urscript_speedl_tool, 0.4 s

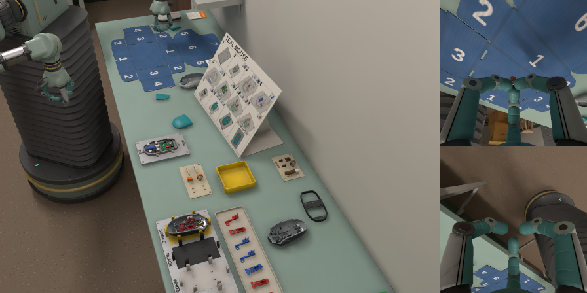R -568 1042 1299, 0 100 0, -58 0 81, 21, tips 0 -18 132, 16 9 132, -16 9 132. L -272 1087 1890, -9 98 -18, 100 9 -2, 2, tips 0 10 133, 7 -6 134, -6 -3 131. Base. Camera 1175, 1 70 72, 100 -1 0

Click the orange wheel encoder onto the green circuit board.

speedl(in_tool([0.001, -0.001, 0.000, 0.00, 0.00, 0.00]), a=5) # right
rq_move(218) # right
set_thumb([0.000, 0.000, 0.000]) # right
set_index([0.000, 0.000, 0.000]) # right
set_middle([0.000, 0.000, 0.000]) # right
speedl(in_tool([-0.091, -0.021, 0.012, -0.08, 0.33, 1.03]), a=5) # left
rq_move(255) # left
set_thumb([0.000, 0.000, 0.000]) # left
set_index([0.000, 0.000, 0.000]) # left
set_middle([0.000, 0.000, 0.000]) # left
set_base([0.000, 0.000, 0.000])
